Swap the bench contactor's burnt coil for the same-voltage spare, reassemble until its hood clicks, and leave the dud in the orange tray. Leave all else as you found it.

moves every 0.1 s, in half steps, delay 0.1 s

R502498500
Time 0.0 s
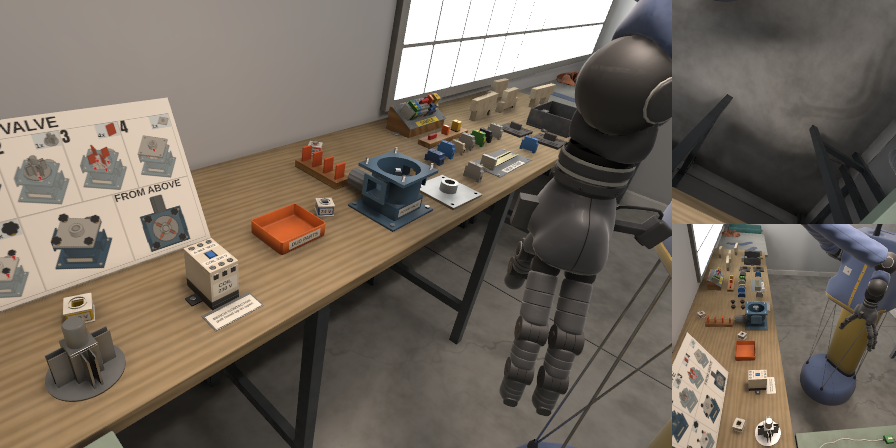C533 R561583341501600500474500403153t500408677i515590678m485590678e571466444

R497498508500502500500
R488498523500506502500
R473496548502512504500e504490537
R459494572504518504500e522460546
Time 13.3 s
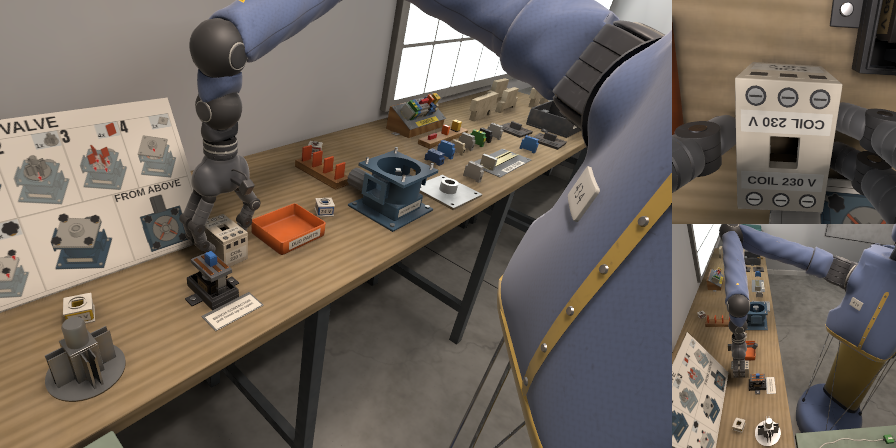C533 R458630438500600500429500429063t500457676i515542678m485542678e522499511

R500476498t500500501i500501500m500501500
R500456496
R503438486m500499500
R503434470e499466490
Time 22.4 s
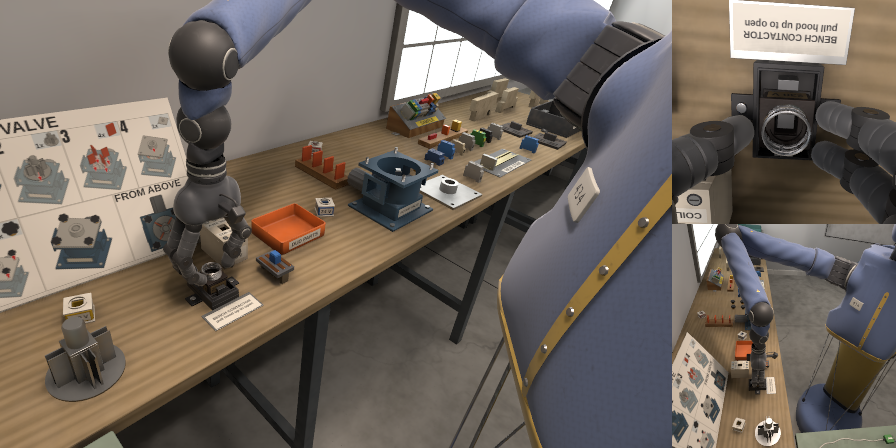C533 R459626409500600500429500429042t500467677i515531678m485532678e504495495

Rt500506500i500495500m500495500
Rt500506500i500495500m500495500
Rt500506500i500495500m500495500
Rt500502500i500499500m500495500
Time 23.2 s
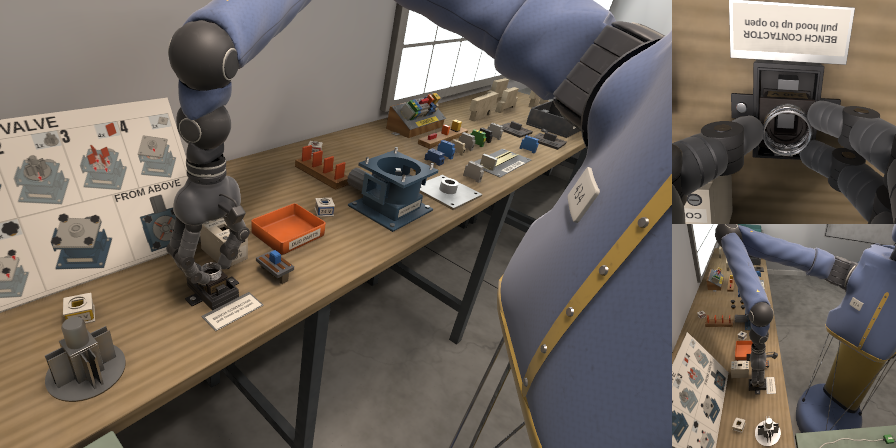C533 R459626409500600500429500429028t500474677i515526678m485523678e504495495

R502496498m500497499
R500484498t500507498i500494499m500496499
R494470501i500493498
R471464513
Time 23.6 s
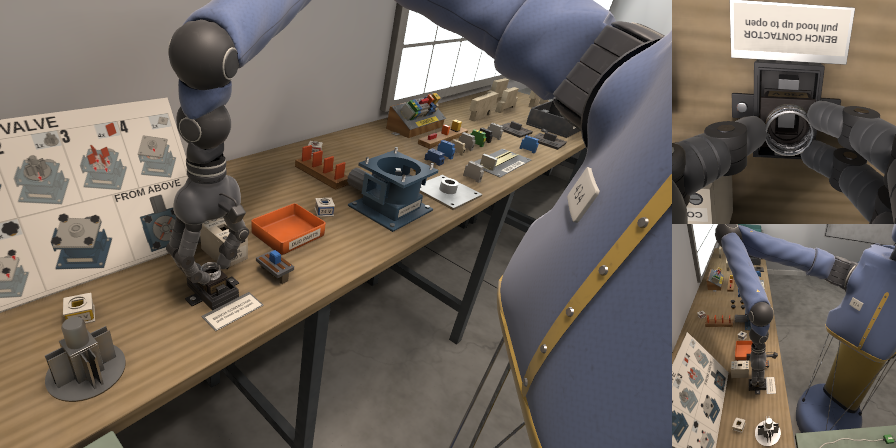C533 R459626409500600500429500429026t500476677i515526678m485524678e504495495

R445470527m500495498
R426488535e496498496
R420508538e489510493
R435534530t500507498e483524492
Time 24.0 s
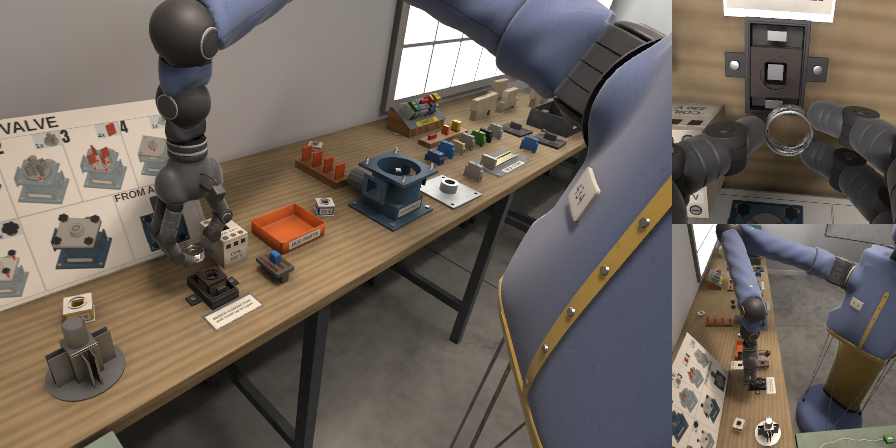C533 R449621414500600500429500430026t500476677i515525678m485523678e505493495

R458556520t500508497i500492498e480538494
R479558510m500495498e482536494
R492550503
R500536500
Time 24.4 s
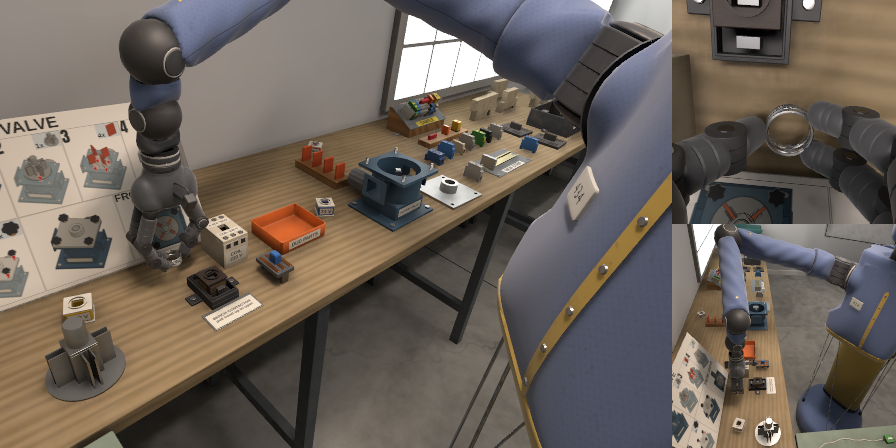C533 R438631419501600500429500429026t500477677i515525678m485523678e501498493

R502524498
hold
R502502496
hold
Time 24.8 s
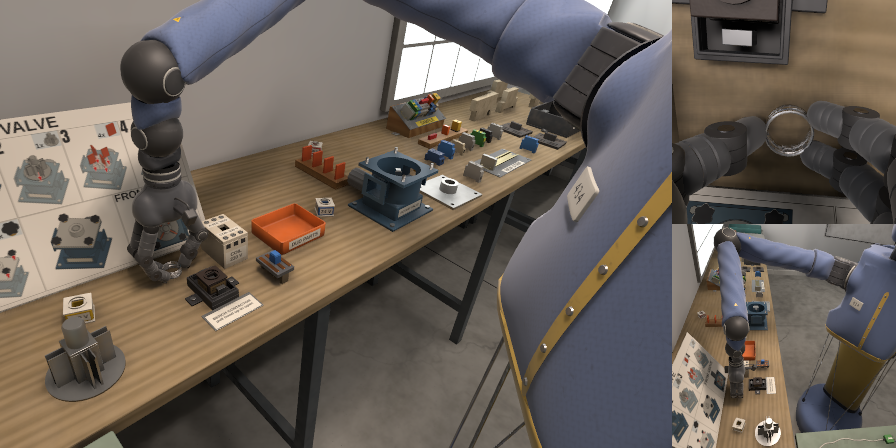C533 R437636420500600500429500430025t500477677i515525678m485523677e500502493

hold
Rt500506498i500494498m500496499
R502500498t500502500i500498500m500499500
Rt500499500i500501500m500501500
Rt500498500i500502500m500502500
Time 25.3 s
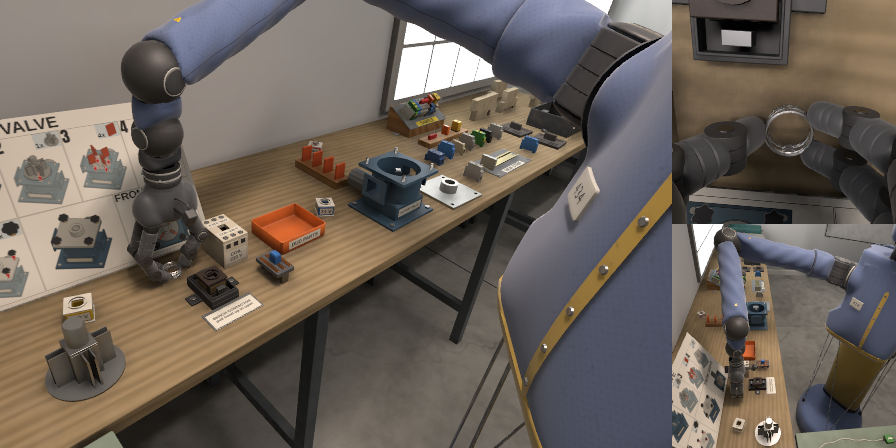C533 R437636419500600500429500430026t500476677i515526678m485524678e500502493

Rt500496500i500504500m500503500
Rt500495500i500505500m500504500
Rt500490500i500508500m500508500
Rt500490500i500508500m500506500
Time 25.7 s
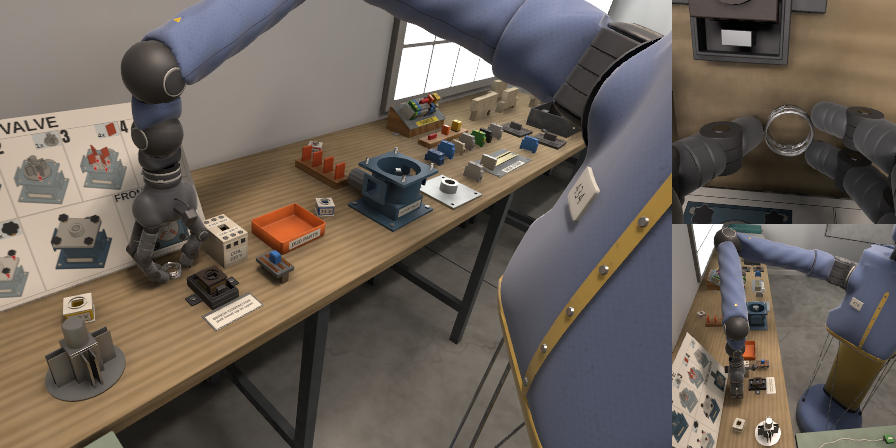C533 R437637420500600500429500429033t500473676i515528678m485527678e500502493

Rt500490500i500507500m500503500
R502496498t500491500i500508500m500503500
R502482498t500484500i500516500m500511500
R504464496t500490500i500512500m500511500
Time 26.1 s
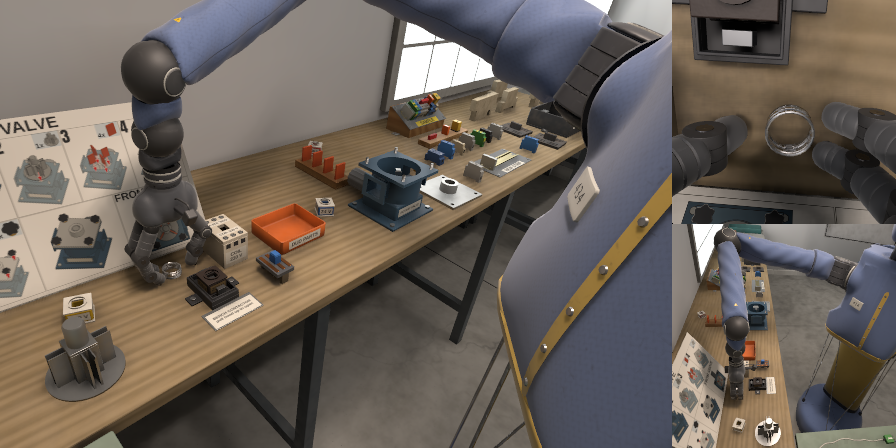C533 R438636420500600500429500430052t500461676i515537678m485533678e500502493

R513434491t500496500i500505500e516466506
R525416486t500502500i500498500e522454506
R547426474e521460508
R568450462e517476508
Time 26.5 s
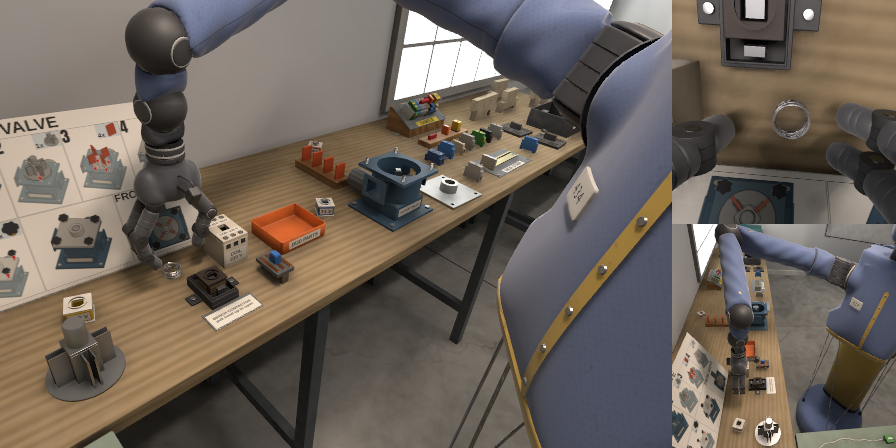C533 R441623418499600500429499430067t500454676i515545678m485542678e503495494

R577478457e509494507
R572498461e502504502
R553508471e498506500
R532512481
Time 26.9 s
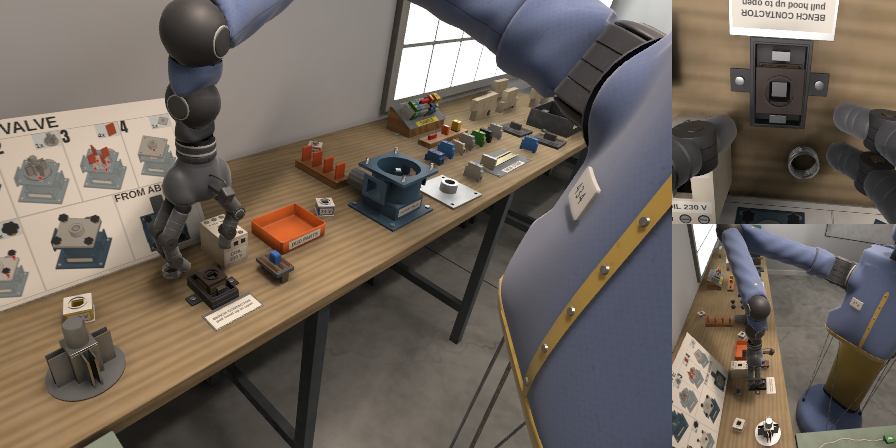C533 R456619410499600500429500430066t500455676i515543678m485543678e506491495

R515508489
R507502495
hold
hold
R502518498t500504500i500496500m500496500
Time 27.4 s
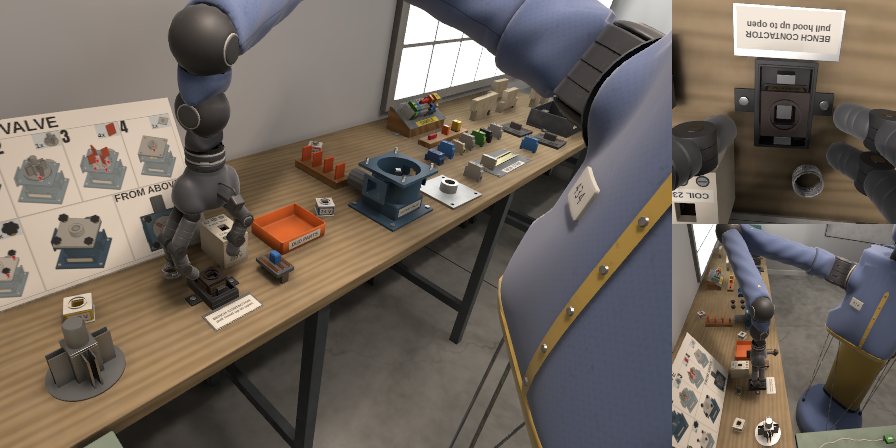C533 R458621409500600500429500430066t500455676i515543678m485543678e505492495

R502538498t500505500i500495500m500495500
R502544498t500505500i500495500
R500534498t500501500i500499500m500500501
R502518498t500503500i500497500m500498500
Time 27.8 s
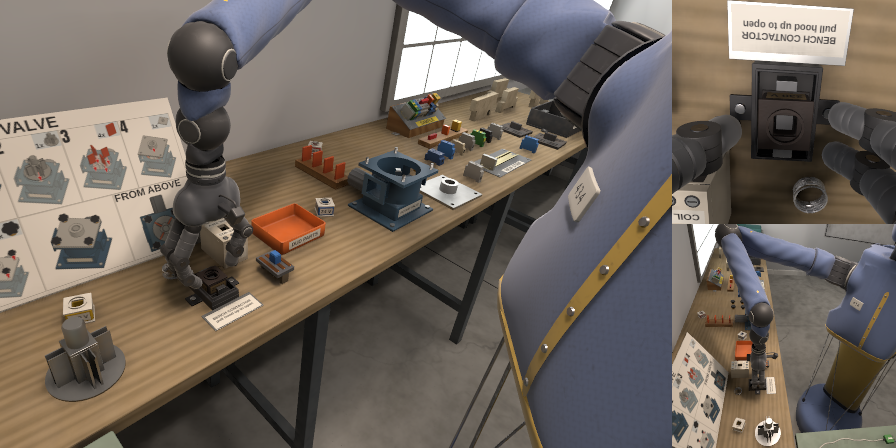C533 R459628409500600500429500429058t500459676i515540678m485539678e503497495

R502504498m500498500
hold
Rt500500501i500499500m500499500
Rt500504500i500496500m500496500
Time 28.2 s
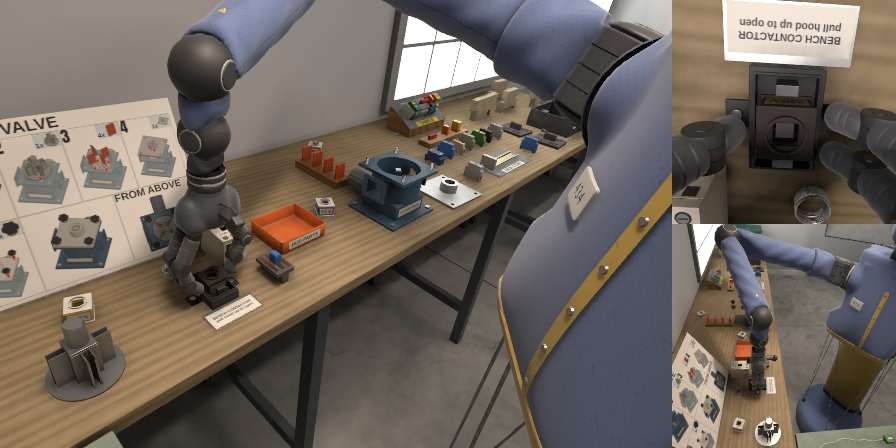C533 R459630409500600500429500429053t500462676i515537678m485537678e503498495

Rt500505500i500495500m500495500
Rt500506500i500495500m500495500
Rt500505500i500495500m500495500
Rt500505500i500495500m500495500
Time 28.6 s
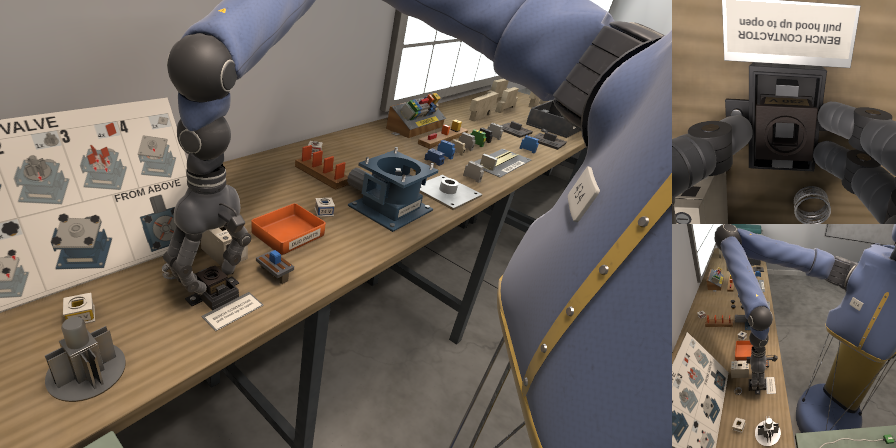C533 R459630409500600500429500429043t500467677i515532678m485533678e503498495

Rt500506500i500495500m500495500
Rt500501500i500499500m500499500
Rt500506498i500496499m500496499
Rt500511496i500492498m500492498
Rt500516495i500489497m500489497
R502494496m500489497
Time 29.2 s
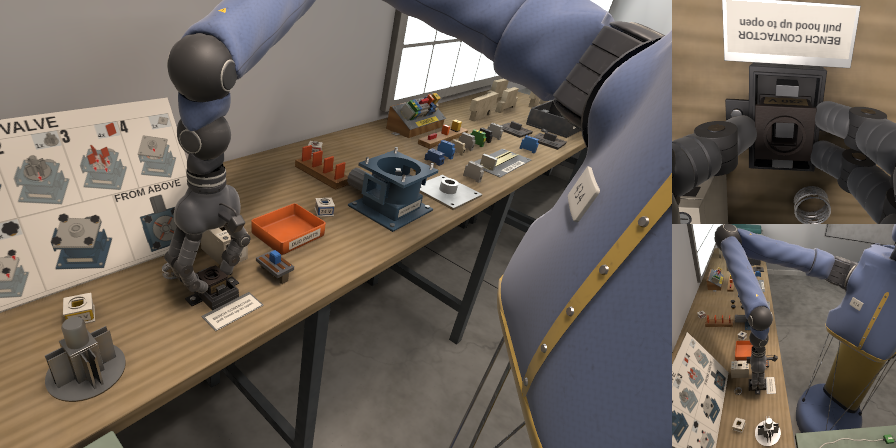C533 R459630409500600500429500429037t500470677i515530678m485530678e503498495

R502480496i500488497m500488497
R502462498e512480505
R507438507500502500500e525464512
R516422520500504500500e542458524
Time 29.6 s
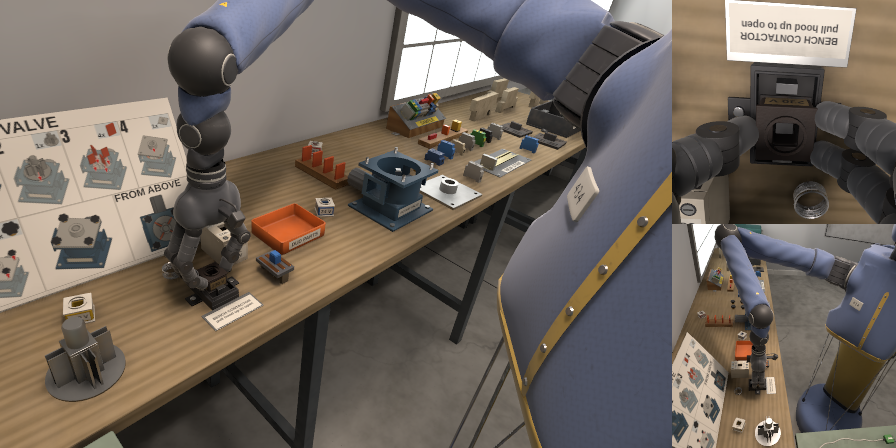C533 R459627409500600500429500429036t500471676i515529678m485530678e504496495

R534428546500508500500e566470547
R547446571500512500500e584488565
R558466588500516498500e597502576
R561480590500520498500e599512574
